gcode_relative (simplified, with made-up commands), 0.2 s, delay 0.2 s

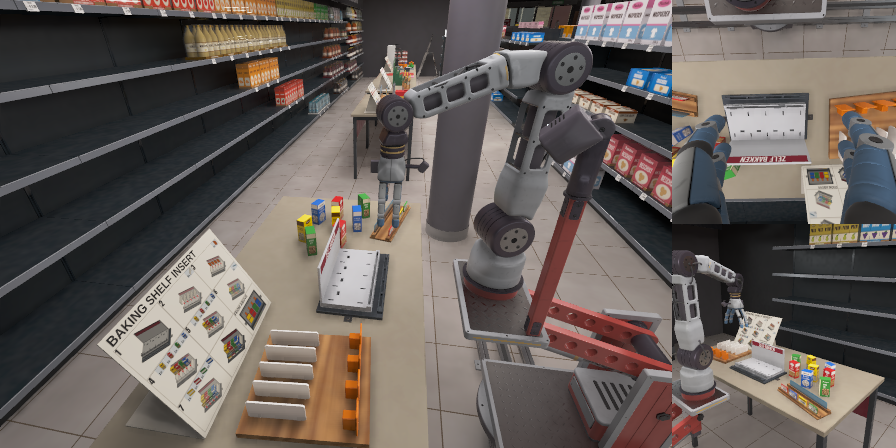R 617 91 320, 0 0 -100, 0 100 0, 126, tips 18 -74 147, 18 74 147, -18 74 147, -18 -74 147. Base. Camera 584 932 747, 19 -85 -49, -98 -19 -4

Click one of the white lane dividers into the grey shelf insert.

M100 (base) 0.0 -0.9 1.2
